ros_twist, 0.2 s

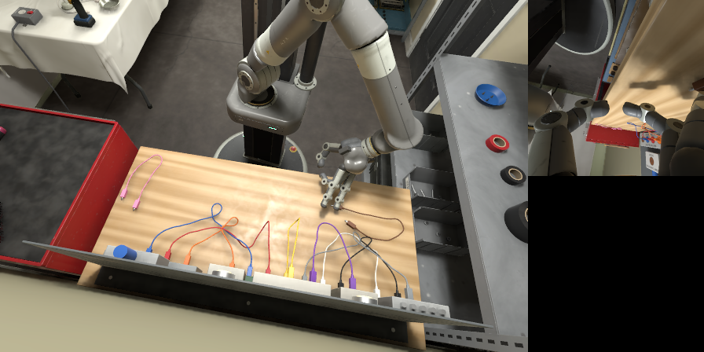R 292 298 890, 19 -59 -79, 92 39 -8, 20, tips 0 -23 158, 30 128 153, 0 21 160, -30 125 157. Base. Camera 760 216 1666, -45 -11 -89, -30 95 3

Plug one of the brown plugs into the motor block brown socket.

twist: {linear: {x: -0.058, y: -0.092, z: 0.002}, angular: {x: 0.00, y: 0.00, z: 0.00}}
gripper: {position: 0.020}
thumb: {thumb_x: 0.000, thumb_y: 0.000, thumb_z: 0.000}
index: {index_x: 0.000, index_y: 0.000, index_z: 0.000}
middle: {middle_x: 0.000, middle_y: 0.000, middle_z: 0.000}
ring: {ring_x: 0.000, ring_y: 0.000, ring_z: 0.000}
cmd_vel: {linear: {x: 0.000, y: 0.000}, angular: {z: 0.00}}
